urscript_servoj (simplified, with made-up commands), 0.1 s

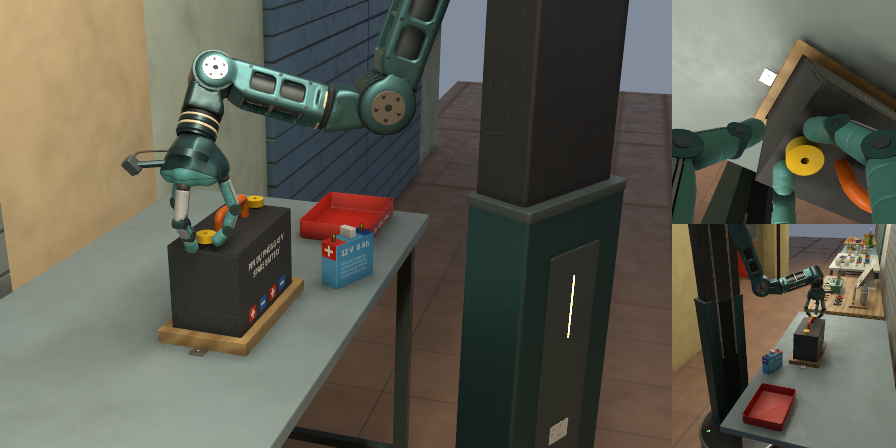R joints -56 11 96 35 -88 121, 244 363 961, 0 -1 -100, 51 -86 0, 35, tips 0 -25 152, 23 13 153, -22 13 153. Torso joints 841. Base. Camera -843 1039 1450, 71 -62 -35, -66 -75 0
servoj([-0.9861, 0.1951, 1.6835, 0.6163, -1.5383, 2.1117])
rq_move(195)
set_thumb([0.000, -0.025, 0.152])
set_index([0.023, 0.013, 0.153])
set_middle([-0.022, 0.013, 0.153])
set_torso([0.841])
set_base([0.000, 0.000, 0.0000])

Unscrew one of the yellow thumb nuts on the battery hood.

servoj([-0.9373, 0.1746, 1.7083, 0.6348, -1.5666, 2.0765])
rq_move(197)
set_index([0.022, 0.013, 0.152])
set_middle([-0.022, 0.012, 0.153])
set_base([0.000, 0.000, 0.0004])
